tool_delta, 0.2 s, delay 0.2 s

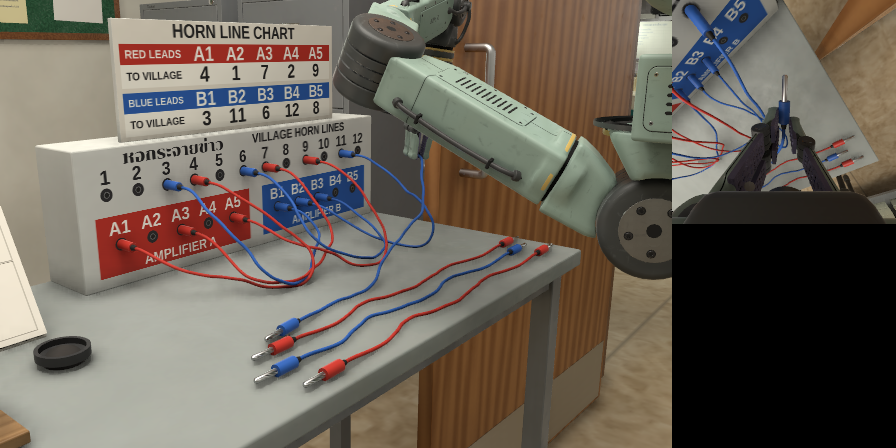R 145 166 1184, -15 99 2, 96 14 23, 12. Base. Camera 324, 0 25 97, 100 1 0

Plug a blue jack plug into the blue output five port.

R549493495507494464488 B500500500
